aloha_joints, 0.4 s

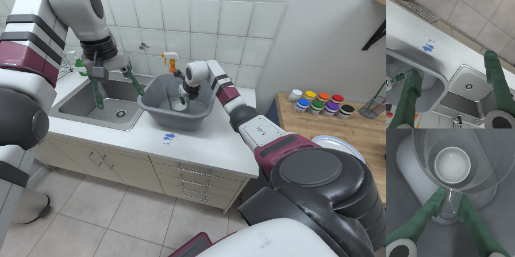R joints 48 34 57 -148 82 -4, 631 -315 136, 43 0 -90, 1 -100 0, 9. L joints 100 -1 22 -158 115 -151, 528 -52 332, 0 0 -100, 0 100 0, 100. Torso joints 872. Camera 117 -41 606, 55 -34 -76, -52 -85 0
[1.751, -0.019, 0.385, -2.765, 2.005, -2.644, 1.00, 0.834, 0.600, 0.998, -2.589, 1.439, -0.078, 0.09, 0.872]

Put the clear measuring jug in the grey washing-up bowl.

[1.742, -0.019, 0.405, -2.766, 2.016, -2.640, 1.00, 0.814, 0.587, 0.988, -2.595, 1.403, -0.083, 0.00, 0.872]
